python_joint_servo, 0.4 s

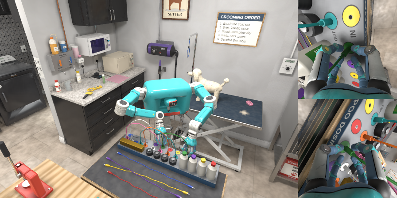R joints 88 55 -91 126 49 -75 145, 472 -165 980, 60 0 -80, 57 -70 43, 28, tips 0 -20 123, 21 0 123, 0 21 124, -20 0 123. L joints 95 19 -88 55 -81 57 -131, 610 -19 982, 27 -28 -92, -95 5 -30, 28, tips 0 21 123, 21 0 123, 0 -21 123, -21 0 123. Torso joints 469. Base. Camera 1434 -457 1923, -86 17 -48, 20 98 -1
right.servo_j([1.543, 0.952, -1.590, 2.205, 0.847, -1.310, 2.529])
right.gripper.move(0.028)
right.move_thumb(0.000, -0.020, 0.123)
right.move_index(0.021, 0.000, 0.123)
right.move_middle(0.000, 0.021, 0.124)
right.move_ring(-0.020, 0.000, 0.123)
left.servo_j([1.655, 0.334, -1.536, 0.956, -1.412, 1.000, -2.295])
left.gripper.move(0.028)
left.move_thumb(0.000, 0.021, 0.123)
left.move_index(0.021, 0.000, 0.123)
left.move_middle(0.000, -0.021, 0.123)
left.move_ring(-0.021, 0.000, 0.123)
torso.move(0.469)
base.move(0.000, 0.000, 0.000)

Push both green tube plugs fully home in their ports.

right.servo_j([1.600, 0.966, -1.531, 2.086, 1.177, -1.262, 2.330])
right.move_index(0.020, 0.000, 0.124)
right.move_middle(0.000, 0.022, 0.124)
right.move_ring(-0.021, 0.000, 0.124)
left.servo_j([1.671, 0.344, -1.520, 0.958, -1.392, 1.025, -2.302])
left.move_ring(-0.021, 0.000, 0.124)
torso.move(0.468)
